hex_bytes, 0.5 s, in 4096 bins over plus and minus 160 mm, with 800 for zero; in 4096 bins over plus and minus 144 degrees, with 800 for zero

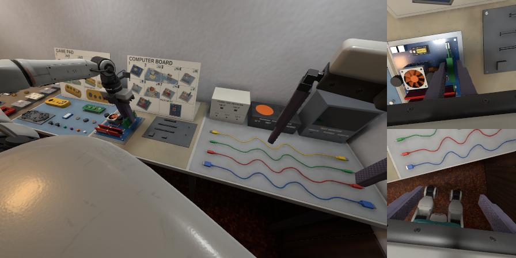R 220 202 129, 0 100 0, 79 0 -61, 128. L -331 445 497, 0 100 1, 96 0 -27, 24. Head 38 46. Camera 497, 0 72 69, 100 0 0

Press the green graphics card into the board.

8017FE8008008008000007F57FB738800800800D04800800
